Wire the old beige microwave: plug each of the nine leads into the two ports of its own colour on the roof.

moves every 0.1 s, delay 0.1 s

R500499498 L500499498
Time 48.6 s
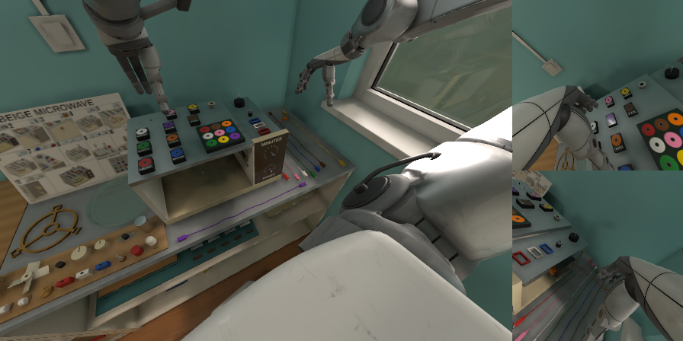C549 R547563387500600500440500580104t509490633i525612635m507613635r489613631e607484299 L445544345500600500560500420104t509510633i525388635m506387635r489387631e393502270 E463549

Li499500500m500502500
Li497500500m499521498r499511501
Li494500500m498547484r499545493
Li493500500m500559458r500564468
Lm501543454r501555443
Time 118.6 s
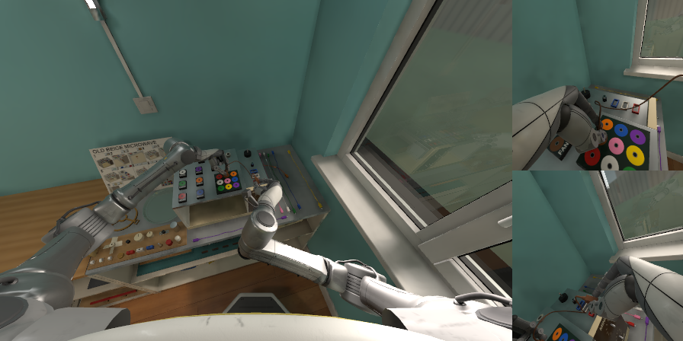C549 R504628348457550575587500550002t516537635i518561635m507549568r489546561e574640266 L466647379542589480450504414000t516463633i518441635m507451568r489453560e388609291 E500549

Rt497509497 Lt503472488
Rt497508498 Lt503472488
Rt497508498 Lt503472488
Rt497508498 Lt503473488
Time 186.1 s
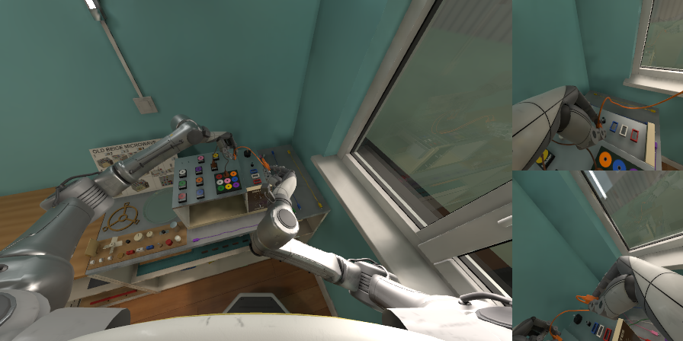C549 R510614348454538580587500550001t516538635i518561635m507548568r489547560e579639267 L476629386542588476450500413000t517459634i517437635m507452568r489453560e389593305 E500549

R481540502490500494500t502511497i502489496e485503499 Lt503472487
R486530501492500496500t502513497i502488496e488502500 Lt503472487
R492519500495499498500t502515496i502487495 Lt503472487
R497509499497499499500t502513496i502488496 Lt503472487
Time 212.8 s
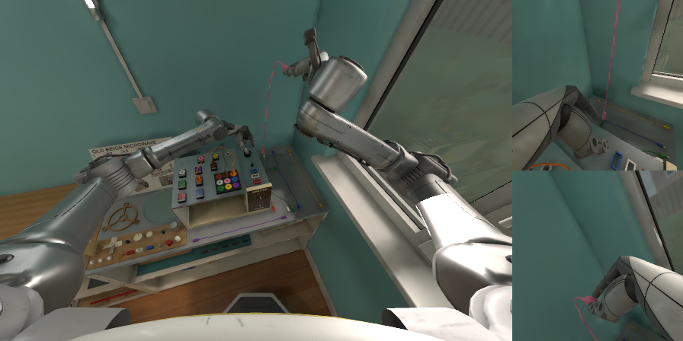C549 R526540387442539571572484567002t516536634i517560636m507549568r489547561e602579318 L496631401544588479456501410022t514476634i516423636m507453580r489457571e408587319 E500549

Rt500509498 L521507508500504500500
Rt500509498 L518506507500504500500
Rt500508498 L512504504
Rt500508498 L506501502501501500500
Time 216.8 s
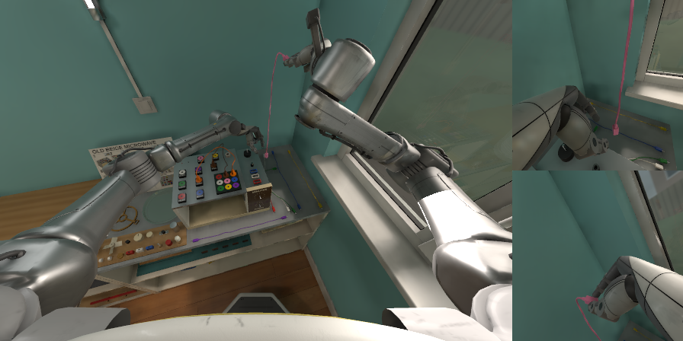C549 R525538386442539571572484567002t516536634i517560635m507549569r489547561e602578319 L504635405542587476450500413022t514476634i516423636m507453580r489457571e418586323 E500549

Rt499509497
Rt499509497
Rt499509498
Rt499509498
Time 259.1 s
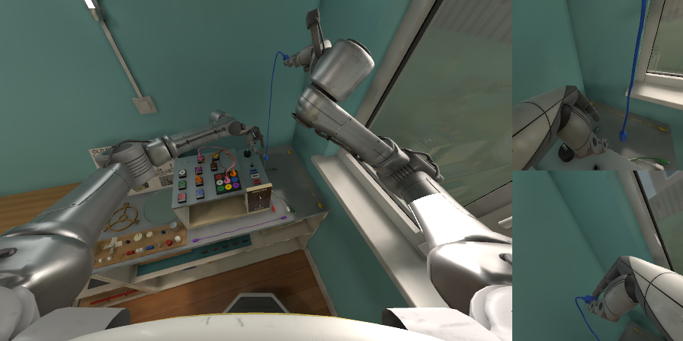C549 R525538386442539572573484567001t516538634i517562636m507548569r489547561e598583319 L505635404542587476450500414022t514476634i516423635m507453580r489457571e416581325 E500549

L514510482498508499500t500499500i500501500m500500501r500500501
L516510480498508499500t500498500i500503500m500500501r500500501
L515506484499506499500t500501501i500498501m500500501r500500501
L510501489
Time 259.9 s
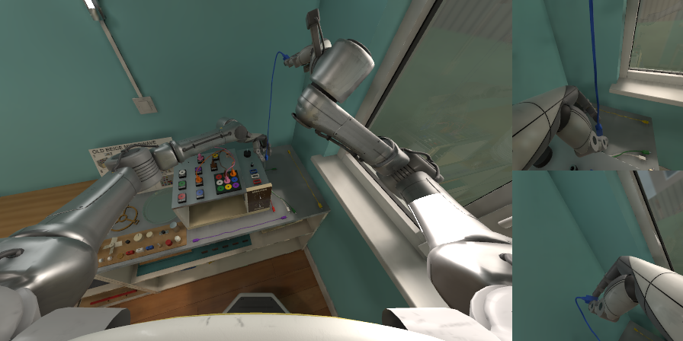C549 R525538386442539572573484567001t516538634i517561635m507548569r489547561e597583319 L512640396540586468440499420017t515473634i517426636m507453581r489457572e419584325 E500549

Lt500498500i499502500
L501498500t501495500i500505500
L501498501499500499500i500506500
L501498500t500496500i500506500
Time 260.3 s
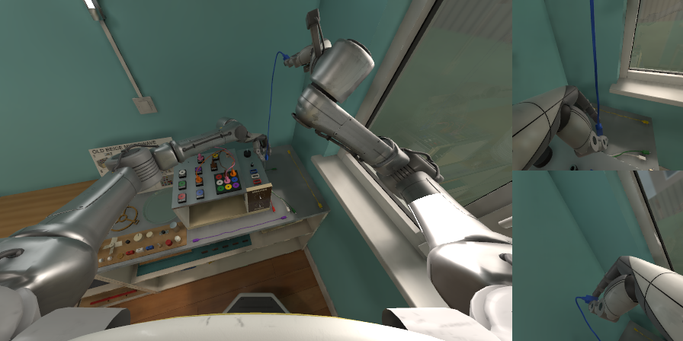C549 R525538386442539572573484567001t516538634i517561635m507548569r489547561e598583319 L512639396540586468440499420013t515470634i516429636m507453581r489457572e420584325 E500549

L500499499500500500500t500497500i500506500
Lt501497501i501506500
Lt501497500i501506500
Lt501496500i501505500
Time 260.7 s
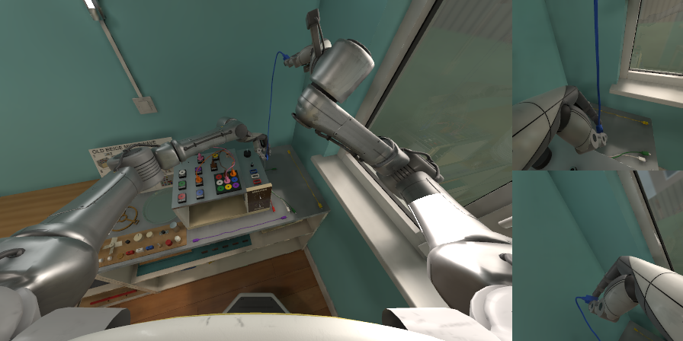C549 R525538386442539572573484567001t516538634i517561635m507548569r489547561e597583319 L513639397541585468440498420005t516466635i517436636m507453581r489457572e420584325 E500549

Lt501495500
Lt500498500
Lt501490496i502513495m500500498r500500498
Lt502480492i504524490m500500496r500500497
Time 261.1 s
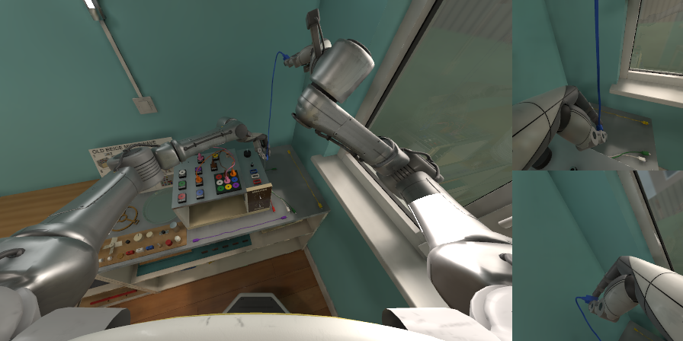C549 R525538386442539572573484567001t516538634i517561635m507548569r489547561e597583319 L513639397541585468440498420002t516464635i517438636m507453580r489457572e420584325 E500549

Lt502476490i504526488r500500497
Lt503472488i505527486m500500496r500500497
Lt503471488i505528486m500500497r500500497
Lt503471488i504529485m500500497r500500497
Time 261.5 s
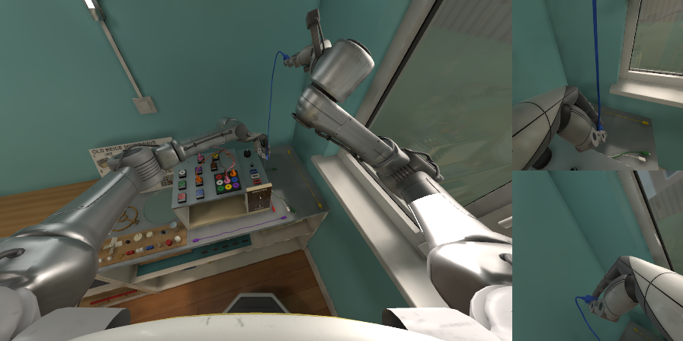C549 R525538386442539572573484567001t516538634i517561635m507548569r489547561e598583319 L513639397541585468440498420000t516462634i519441635m507453576r489456568e420584325 E500549

Lt503471487m500500497r500500497
Lt503472488i505528486m500500497r500499497
Lt503473488i505527486m500500497r500499497
Lt503474489i505527487m500500497r500499497
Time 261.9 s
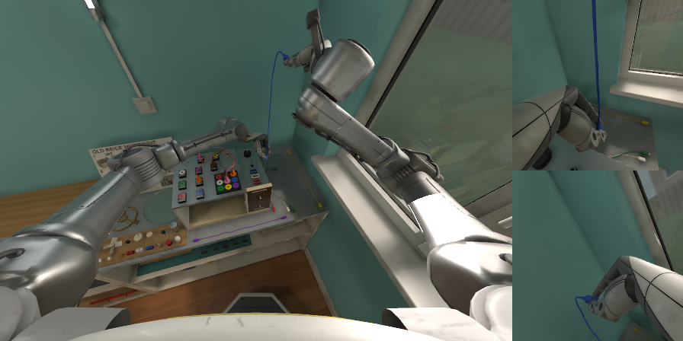C549 R525538386442539572573484567001t516538634i517561635m507548569r489547561e598583319 L512639397541585468440498420000t516462634i518441635m507453572r489456564e420584325 E500549

R499500497 L499498498t503475490i505526488m500500497r500499497
R498505494 L496495496t503475490i505525488m500499497
R497512490500501501500 L490491493501499500500t503475490r500499499
R496524482500503502500 L482486488501498500500t503476491i505524488m500499499r500499499
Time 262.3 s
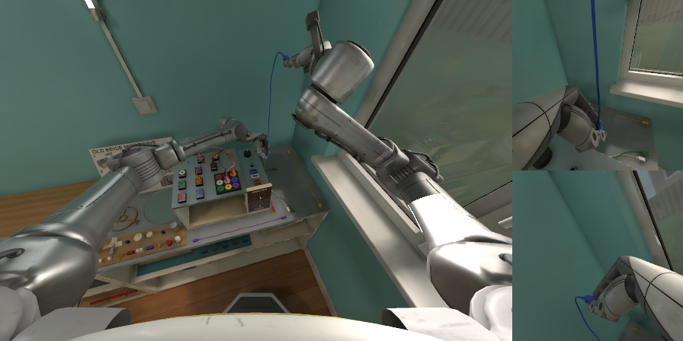C549 R525539385442538572573484567001t516538634i517561635m507548569r489547561e597585318 L511638396541586468440499420000t516462634i517441635m507452568r489455561e417584324 E500549

R494534475501504503500e497530486 L475481485500497500500t502477491
R492540471501504504500i502491497e497534482 L472478483500497501500t502477491i504523489
R492543470500504505500t502509498i502489497m500500499r500500499e495537479 L472478482501498501500t503475490i505524488
R493544470500504505500t502511497i502488496e494537476 L472483482501498500500t503473489i505526487e468490489
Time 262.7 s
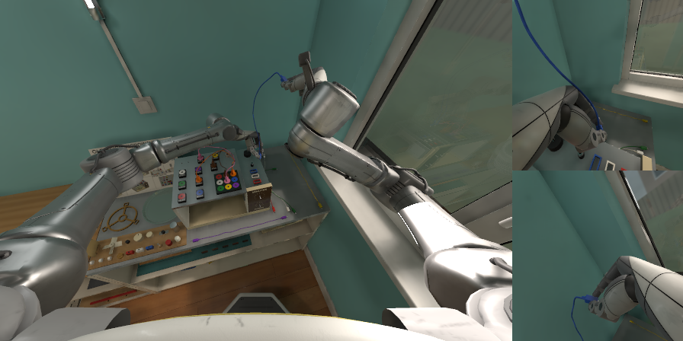C549 R523554375444535575577488563001t516538634i518561635m507548569r489547561e596599311 L502630390541586471443499418000t516463634i519441635m507452568r489454560e402580320 E500549

R493544471500504504500t503513496i502486495e494536475 L471489482500497500500t503472488i504528486
R493544471500504504500t503515495i502485494e488543468 L471495483500497500500t503471488
R493545470500504504500t503517494i503484493e477554456 L471500483500497500500t503471488
R493545470500505505500e477553449 L472504483500498501500t503472488
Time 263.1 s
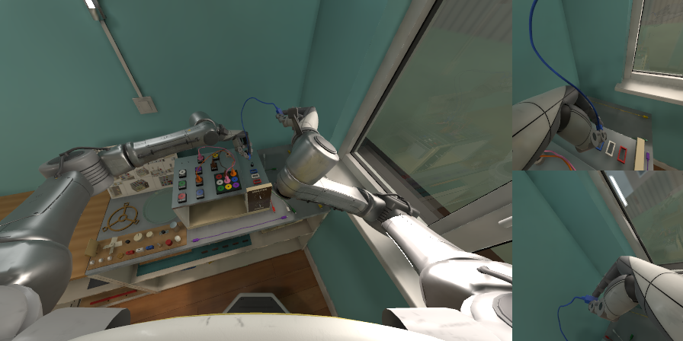C549 R520572363447531579581493558000t516538634i517561635m507548568r489547560e590618297 L489627384542587474447500415000t516462634i518441635m507452568r489454560e388579312 E500549

R493544470500505505500 L474504483500498501500t503473489
R493544471500504504500t503516495e490535449 L480503487t503474489i505527486
R493544474500504503500e489532448 L488502491500499500500t503474489
R490545480498503501500e490523458 L495500495t503474489i505526487
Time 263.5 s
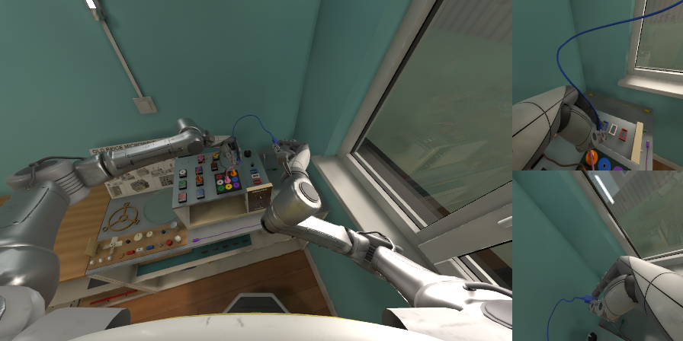C549 R518591351450528582585498552000t517538634i519561635m507548568r489547560e584634275 L479629378542587475450500414000t516462634i518441635m507452568r489454560e381579307 E500549

R487545487495502499500t503511497i501489496e492513473 Lt503474489
R483545495492501497500t503506499i500493498e490508485 Lt503473489i505527487
R481545501490500495500t503508498i500492497e487505493 Lt503473489
R480544502490500494500t503508498e485504497 Lt503473489
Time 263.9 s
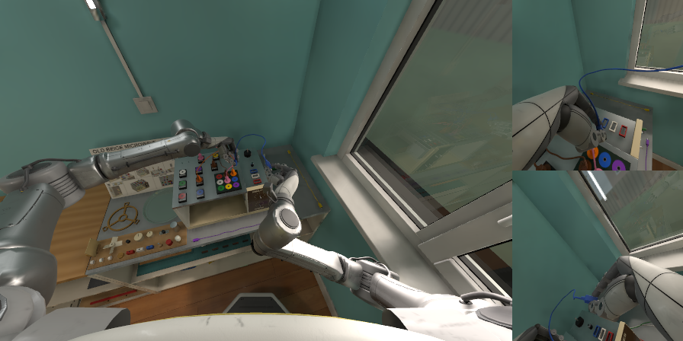C549 R511611347454536581587500550001t516537634i518561635m507548568r489547560e579639267 L478629378542587476450500413000t516462634i518441635m507452568r489454560e380579306 E500549

R481540501490500495500t503510497i501490497e485504499 L501499499t503474489
R486530500492500496500t503512496i501489496 Lt503475490i505526487
R492518500495499497500t503514495i502487495 Lt502475490
R497509500497499499500t503511497i502488496 Lt503475490i505525488
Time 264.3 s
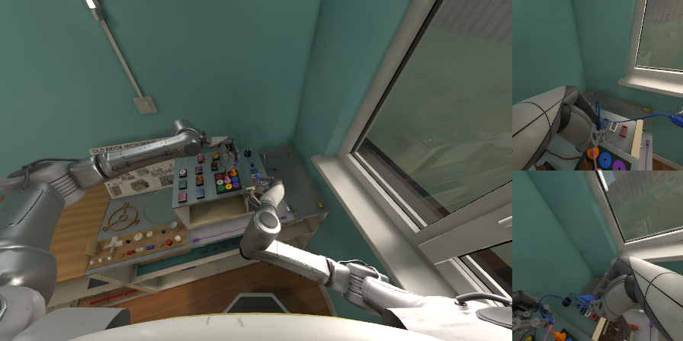C549 R504627348457548576587499550001t516538634i517561635m507548568r489547560e574640266 L478629378542587476450500414000t516462634i517441635m507452568r489454560e381578306 E500549

Rt503507498i501493497 Lt503475490i505525488
Rt503507499i501493498 Lt503475490
Rt503507498 Lt503475490
Rt503507498m500500501 Lt503475490
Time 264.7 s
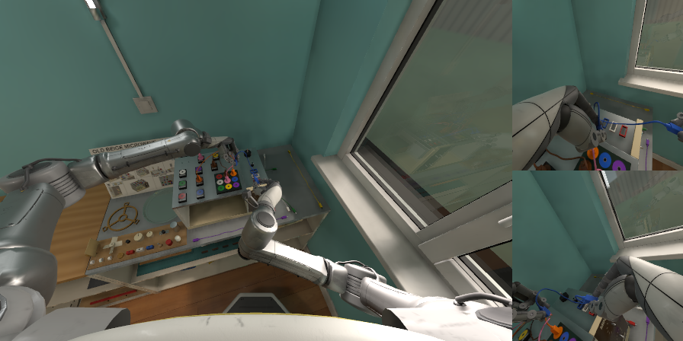C549 R503629348457550575587500550001t516538634i517561635m507548568r489547560e574640266 L478629378542587476450500414000t516462634i517441635m507452568r489454560e380578306 E500549

Rt503507498r500500501 Lt503475490
Rt503507498 Lt503475490
R502499499t503507498 L502499499t503475490
Rt503507498 Lt503475490
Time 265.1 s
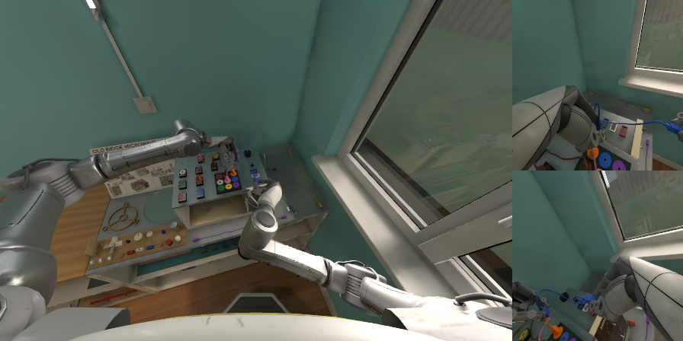C549 R503629348456550575587500550001t516538634i517562636m507548569r489547561e574640266 L478629378542587476450500414000t516462634i517441635m507452568r489454560e381579306 E500549

Rt503507498 Lt502475490
Rt503507498 Lt502475490
Rt503507498 Lt502475490
Rt503507498 Lt502475490
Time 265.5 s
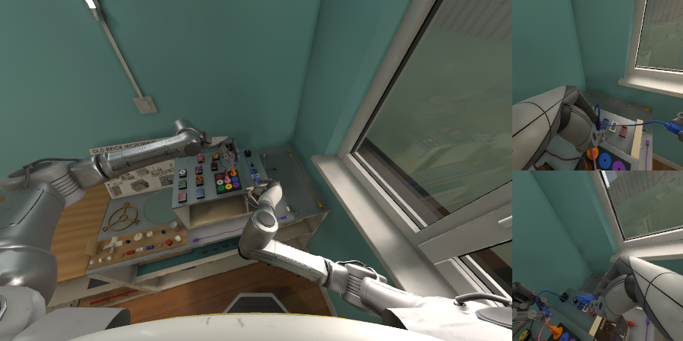C549 R503629348456550575587500550001t516538634i517562636m507548569r489547561e574640266 L479629378542587476450500414000t516462634i517441635m507452568r489454560e381579306 E500549

Rt503507498 Lt502475490
Rt503507498 L500501497t502475490
Rt503507498 L499504495t502475490
Rt503507498 L497511492501500500500t502475490
Rt503507498 L495518489502500500500t502475490
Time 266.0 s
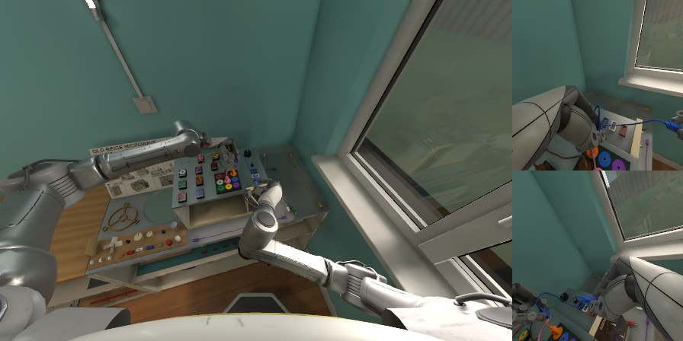C549 R503629348456550575587500550001t516538634i517562636m507548569r489547561e574640266 L478630377542587476450500414000t516462634i517441635m507452568r489454560e380580305 E500549

Rt503507498 L495523489502500500500t502475490
Rt503507498i501492497 L497526491t502475490
Rt503507498 L499525495t502475490
Rt503507498 L501520498t502475490
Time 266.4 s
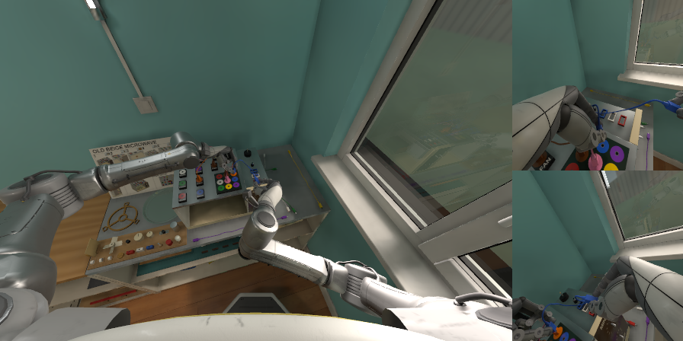C549 R504628348456550575586500550001t516538634i517561635m507548569r489547561e574640266 L476641374542588477450502414000t516462634i517441635m507452568r489454560e379586301 E500549

Rt503507498 L501515499t502475490
Rt503507498 L501511498t503474490i505527488
Rt503507498 L501508497t503474490
Rt503507498 L500507497t503474490i505527487
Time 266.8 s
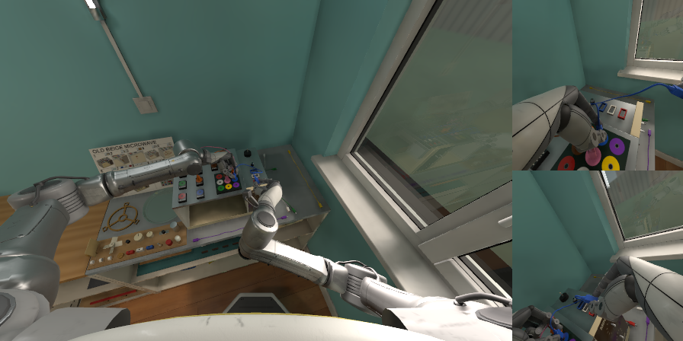C549 R503629348456550575587500550001t516537634i517561635m507548569r489547561e574640266 L476646374543588478450503414000t516462634i518441636m507451568r489454560e380588301 E500549

Rt503507498 L500507498t503475491i505526488
Rt503507498 L500507498t502477492i504523490
Rt503507498 Lt502479493i503521491
Rt503507498 Lt502481494i504520492
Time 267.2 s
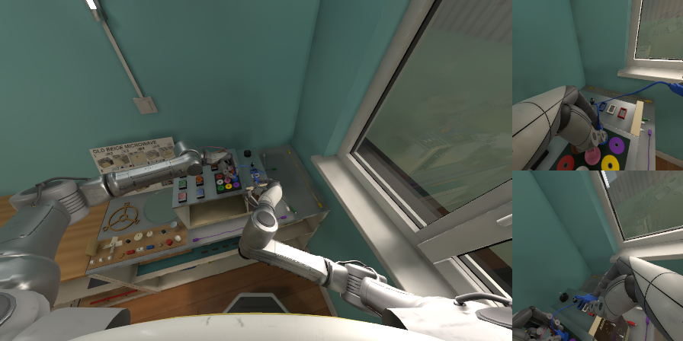C549 R503629349456550575587500550001t516537634i517561635m507548569r489547561e574640266 L476647374542588478450503414000t516463634i517441636m507451568r489454560e380589301 E500549

Rt503507498 L500504497500499500500t502483495i503518493
Rt503507498 Lt502484495i500518493
Rt503507498i501493498 Lt502485495i502517493
Rt503507498 L501504498t501486496i499516494
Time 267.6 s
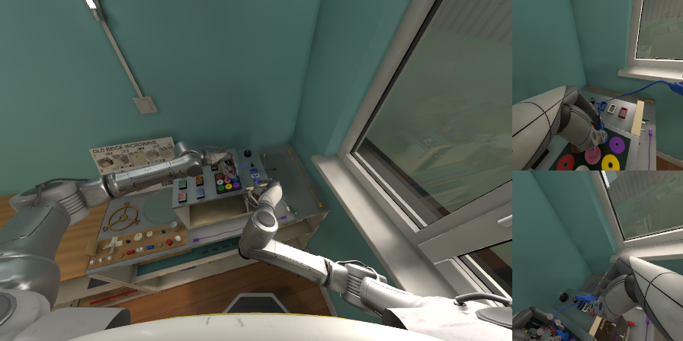C549 R503629349456550575587500550001t516537634i517561635m507548569r489547561e574640266 L476647374543588479450503413000t516462634i520440636m507451569r489454560e380589301 E500549

Rt503507498 Lt501488497i501514495r500500501
Rt503507498 Lt500496498i500503497m500500502r500501505
Rt503507498 Lt499505500i499492499m500500507r500503507
Rt503507498 Lt499508500i498488499m500501506r500503508
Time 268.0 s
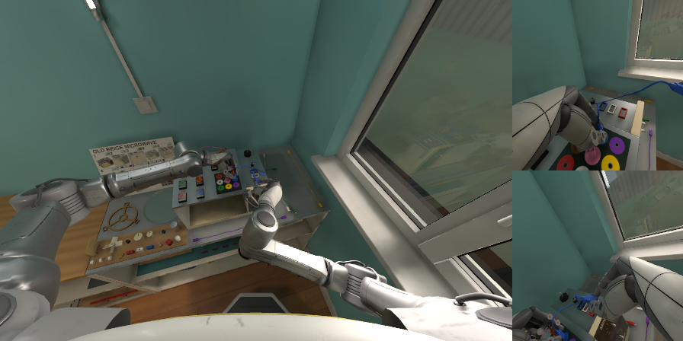C549 R503629349456550575587500550001t516538634i517562635m507548569r489547561e574640266 L476647374543588479450503413002t516463634i518439636m507451570r489455563e380589301 E500549

Rt503507498 Lt498509501i498488500m500501506r500501507
Rt503507498 Lt499505500i499493500m500500505r500500506
Rt503507498 Lm500500505r500499505
Rt503507498 Lm499500506r500499505
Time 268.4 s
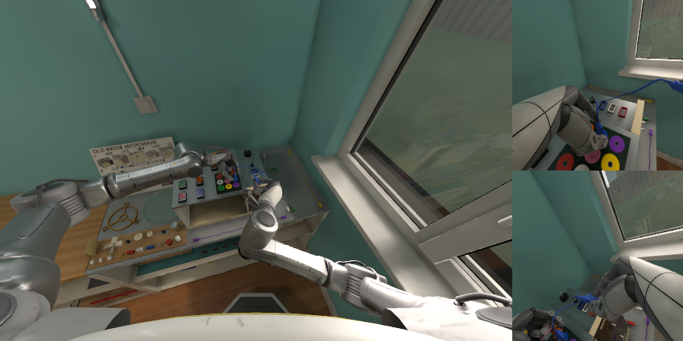C549 R503628349456550575587500550001t516538634i517562635m507548569r489547561e574640266 L476648374542588479450503413016t515471634i516427635m507452577r489457570e380590300 E500549

Rt503507498 L501501499i500501500m499501506
Rt503507498 L501500499m499501505
Rt503507498 L501497499
Rt503507498 L501492500
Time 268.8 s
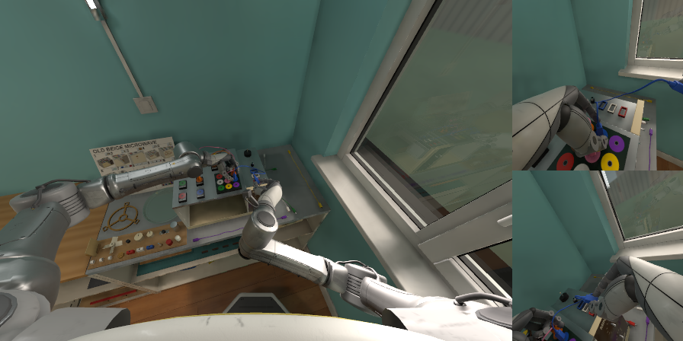C549 R503629349456550575587500550001t516538634i517562635m507548569r489547561e574640266 L476647374542588479451503413015t515471634i516427635m506453583r490457572e380589300 E500549

Rt503507498 L501489500m500501502
Rt503507498 L501487499m501500499r499500501
Rt503507498 L501489498m501499497r500500498
Rt503507498 Lm500499496
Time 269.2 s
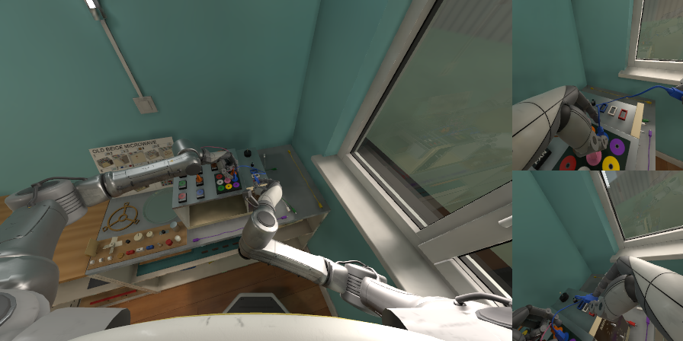C549 R503629348456550575586500550001t516538634i517562635m507548569r489547561e574640266 L475643373543588478451503413014t515471634i516428635m507454584r489456574e379587300 E500549

Rt503507498 Lm500500498
Rt503507498i501492497 Lm500500499
Rt503507498
Rt503507498 Lt501497500i500502500
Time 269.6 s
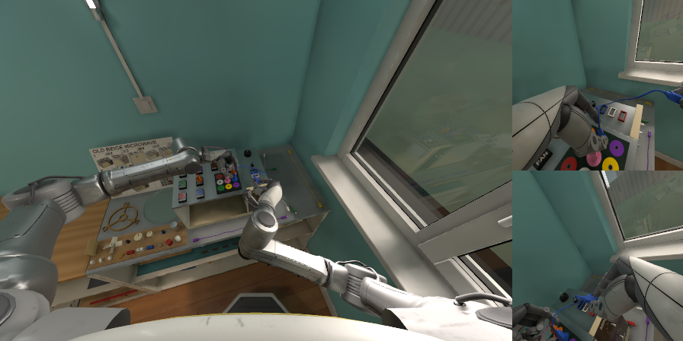C549 R503628348456550575587500550001t516538634i517561635m507548569r489547561e574640266 L475642373543588478450503413014t515471634i516428635m507453581r489456572e379587300 E500549

Rt503507499 Lt501496500i500504500
Rt503507499 Lt501496500
Rt503507498i501493498 Lt500496500i500504500
Rt503508498 Li500504500
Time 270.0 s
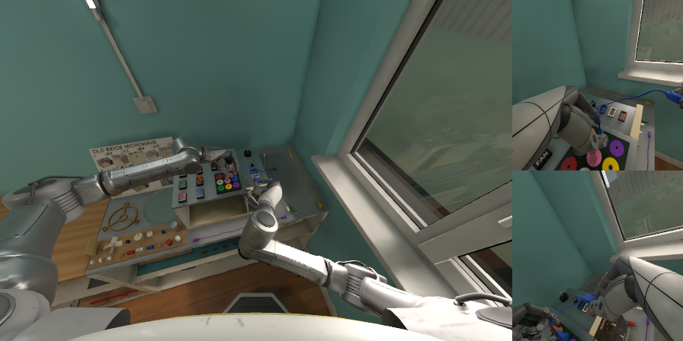C549 R503628348456550575587500550001t516537635i517561635m507548569r489547561e574640266 L475642373543588478450503413009t516467634i517432635m507453580r489456572e379587300 E500549

Rt503508498 Lt500497500i500504500
Rt503507498 Lt500497500i500504500
Rt503507498 Lt501497500i501504500
Rt503507498 Lt501497500i501504500
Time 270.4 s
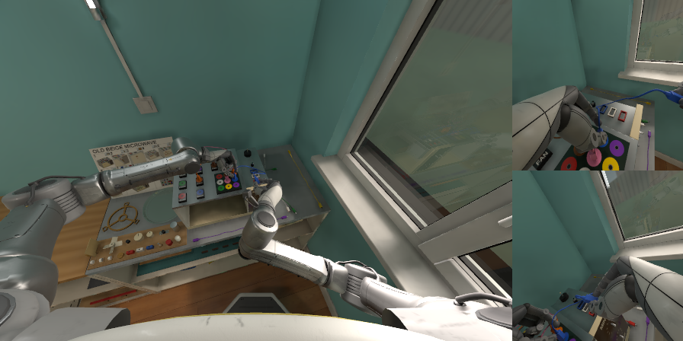C549 R503629348456550575587500550001t516538634i517562635m507548569r489547561e574640266 L475642373543588478450503413003t516464634i517436635m507453580r489456572e379587300 E500549

Rt503507498 Lt500497500
Rt503507498 Lt501497500i500502500
Rt503507498 Lt501494498i501507498m500500499r500500499
Rt503507498 Lt502484494i503518493m500500497r500500497
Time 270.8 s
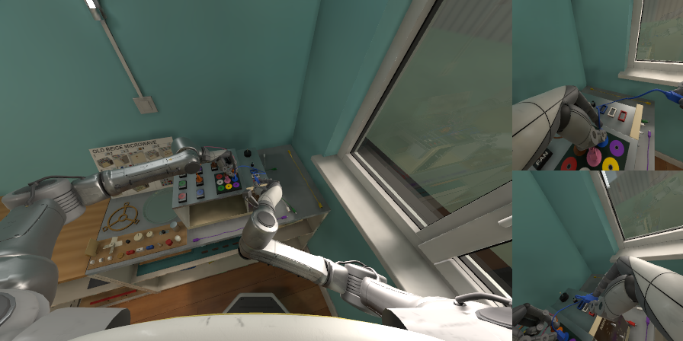C549 R503629348456550575587500550001t516538634i517562635m507548569r489547561e574640266 L475642373543588478450503413000t517460634i518439636m507453580r489456572e379587300 E500549

Rt503507498 Lt503475489i505526487m500500496r500500497
Rt503507498 Lt501482493i503519492r500500497
Rt503507498 Lt501485495i502515494m500500497r500500497
Rt503507498 Lt500492497i501509496m500500497r500500497
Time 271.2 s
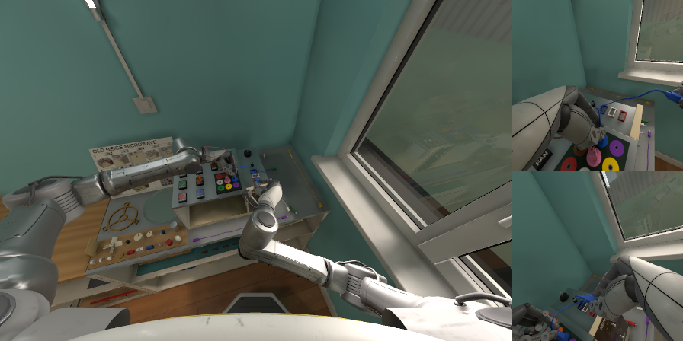C549 R503629348456550575587500550001t516538634i517562635m507548569r489547561e574640266 L475642373543588478450503413000t517457633i518443634m507453576r489456568e379587300 E500549

Rt503507498 Lt500496499i501505498m500500497r500500497
Rt503507498 L500503499t500496499m500500497r500500497
Rt503507498 L499509498t500496499r500499498
Rt503507498 L498516497t500494498m500499498r500499498
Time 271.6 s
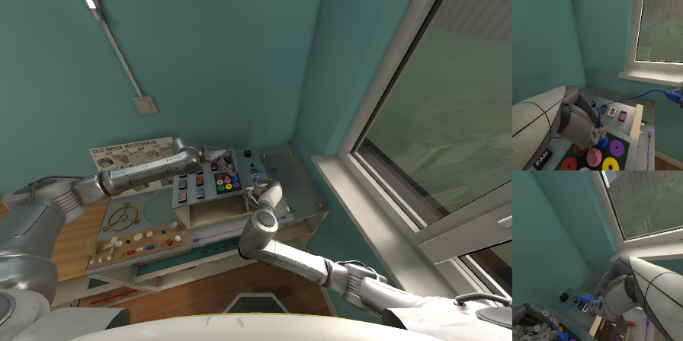C549 R503629348456550575587500550001t516538634i517562635m507548569r489547561e574640266 L475643374543588479450503413000t517458633i518442635m507453573r489456565e379587300 E500549

Rt503507498 L498520496t501493498i501508498
Rt503507498 L498518497t501492498i501509497
Rt503507498 L498518498t501491497i501510496
Rt503507498 L498514499t501490497i501511496
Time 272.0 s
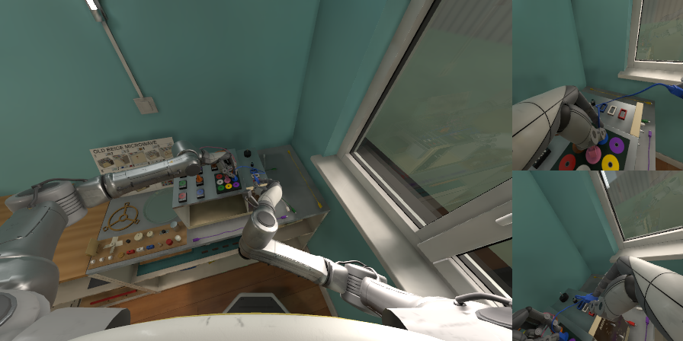C548 R503629349456550575587500550001t516538634i517562635m507548569r489547561e574640268 L475645375544588479450505413000t517458633i519442635m507452571r489455563e379589301 E500549

Rt503507498 L500507500t501488496i501512495
Rt503507498 L501503500t501487496i502513495
Rt503507498 L501503500t501486495i502514494
Rt503507498 Lt501484494i502514494
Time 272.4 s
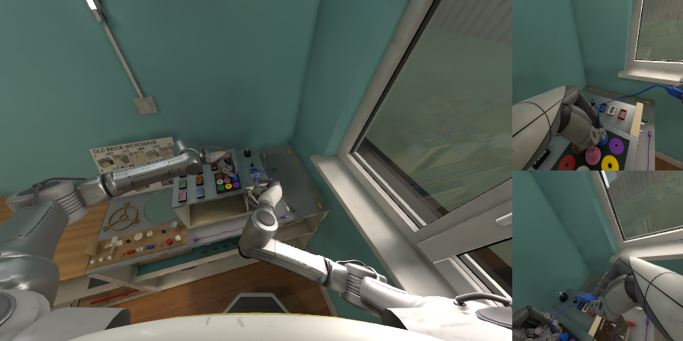C549 R503629349457550575587500550001t516538634i517562635m507548569r489547561e574640267 L475645374543588478450503413000t517459634i519444634m507452571r489455563e379588301 E500549

Rt503507498 Lt502483494i502515494m500500499
Rt503507498 Lt502482493i503516493r500499499
Rt503507498 L500504499t502481493i503517493m500500498
Rt503507498 Lt501484494i502514494m500501500
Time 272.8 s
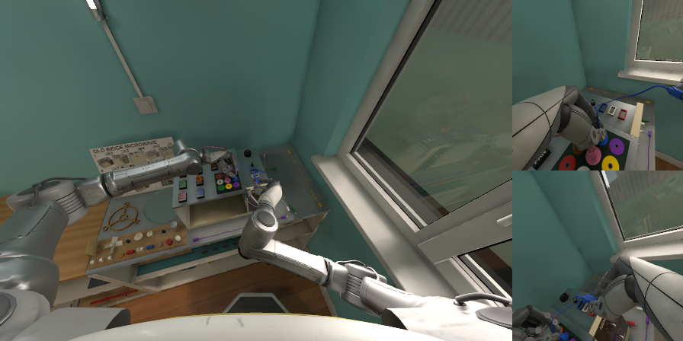C549 R503628349456550575586500550001t516538634i517562635m507548569r489547561e574640267 L475645374543588478450503413000t517459634i518444634m507452570r489454562e379588301 E500549

Rt503507498 L500502499t499497498i500500498m500501503r500501503
Rt503507498 L500501499t498511500i499485501r500501506
Rt503507498 L500500499t497516501i498480501m500500508
Rt503507498 Lt497518501i498479501r500501506
Rt503507498 Lt498510500i499490500m500500506
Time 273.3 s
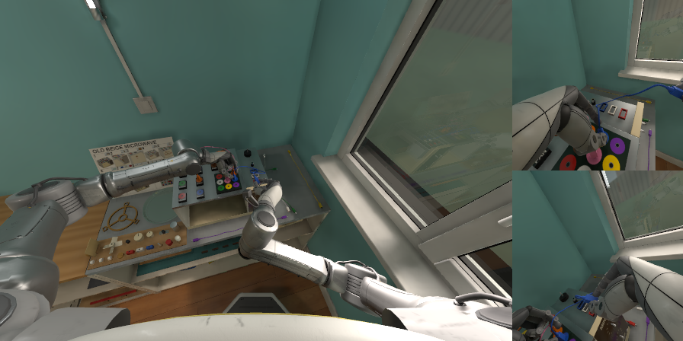C549 R504629348456550575586500550001t516538634i517562635m507548569r489547561e574640266 L475645373543588478450502413018t515473634i516426635m507453578r489455569e379588300 E500549

Rt503507498 L502496498t500503500i500497500r500501503
Rt503507498 L502493498e500493504
R501499499501501500500t503507498 L501487499e499489505
R499499499502501500500t503507498 L501478499t500499500i500501500e497487505
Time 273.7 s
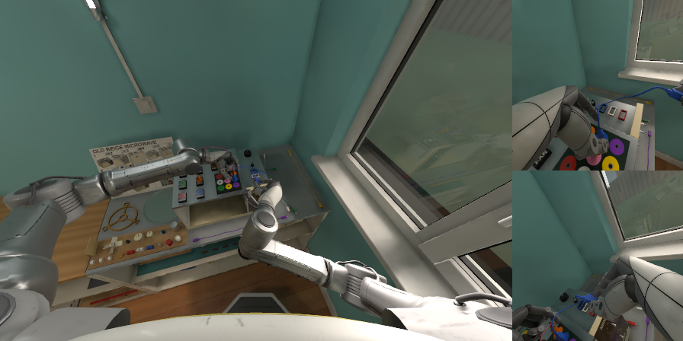C549 R503629348457550575587500550001t516538634i517562635m507548569r489547561e574640266 L475643373543588478450503413022t514476634i516422635m507453580r490456571e378586301 E500549

R496499498505501500500t503507498 L501472498499500500500e496487504
R493498498509502499500t503507498 L501471496497498500500e496487503
R491498498512504499500t503507498 L501474494494495499500
R490498498513505500500t503507498 L501480490491492499500
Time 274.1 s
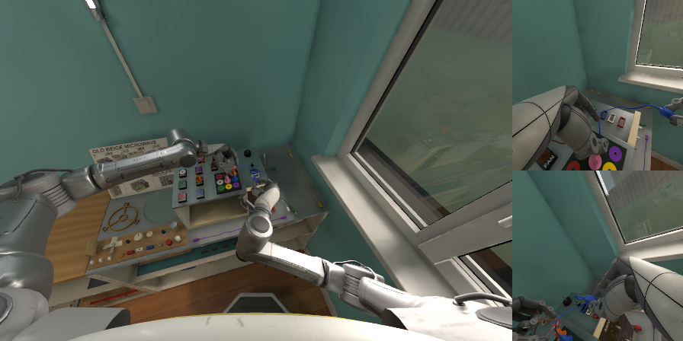C549 R501628348460541582588493546001t516538634i517562635m507548569r489547561e572641266 L475631372544587476454499411022t514476634i516423635m507453580r490456571e376581301 E500549

R490498499513504500500t503507498 L500486487488489499500
R490498499513503499500t503507498e492498508 L500488486487488498500
R492498499511503499500t503507498e493498508 L501489486486488498500
R495498499508502500500t503507498e494499506 L501489485486488498500
